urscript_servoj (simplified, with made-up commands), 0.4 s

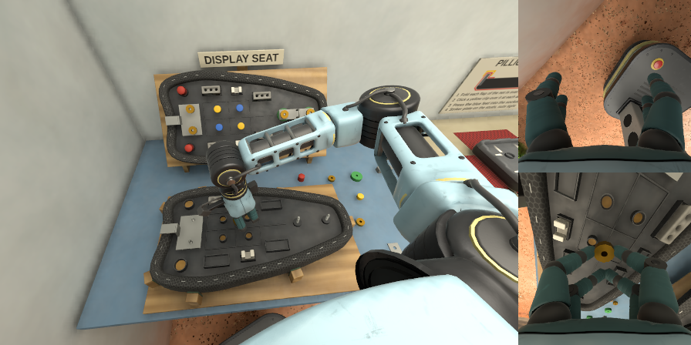R joints 85 41 -101 119 -101 85 -102, 380 -131 940, -1 -10 -100, 100 1 -1, 19, tips 18 -18 130, 19 18 130, -19 6 127, -19 -5 127. L joints -21 28 -41 51 -163 18 -30, 64 318 485, 0 0 -100, 48 -88 0, 112, tips 19 66 131, 19 -66 131, -19 -66 131, -19 66 131. Torso joints 756. Base. Head -29 50. Camera 120 -37 1452, 56 -31 -77, -48 -88 0
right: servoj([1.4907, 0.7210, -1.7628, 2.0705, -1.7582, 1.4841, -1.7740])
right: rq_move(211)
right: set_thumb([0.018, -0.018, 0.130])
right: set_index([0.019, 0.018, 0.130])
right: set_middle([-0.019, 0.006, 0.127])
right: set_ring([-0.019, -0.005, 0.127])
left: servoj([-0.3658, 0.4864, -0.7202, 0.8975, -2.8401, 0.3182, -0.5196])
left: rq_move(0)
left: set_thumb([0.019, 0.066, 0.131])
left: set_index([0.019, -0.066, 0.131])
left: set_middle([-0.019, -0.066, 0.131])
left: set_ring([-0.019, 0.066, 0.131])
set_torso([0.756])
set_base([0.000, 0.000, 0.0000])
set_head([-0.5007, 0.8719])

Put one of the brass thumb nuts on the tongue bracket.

right: servoj([1.4595, 0.2650, -1.7193, 1.6748, -1.7283, 1.4897, -1.9396])
right: rq_move(245)
right: set_thumb([0.019, -0.001, 0.123])
right: set_index([0.017, -0.011, 0.116])
right: set_middle([-0.019, -0.010, 0.118])
right: set_ring([-0.019, 0.010, 0.118])
left: servoj([-0.3669, 0.4859, -0.7191, 0.8971, -2.8421, 0.3166, -0.5188])
